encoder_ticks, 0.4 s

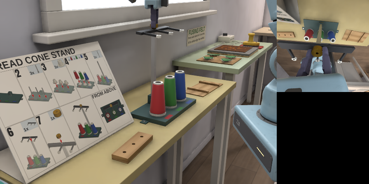R joints 50 17 20 99 -28 76 147, 444 -255 317, 0 0 -100, -27 -96 0, 27. Torso joints 503. Camera 504 806 420, 0 -95 -32, -100 0 -1
2613,2244,2280,3175,1729,2916,3717,27,503

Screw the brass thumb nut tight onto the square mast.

2611,2244,2281,3175,1729,2917,3719,37,503
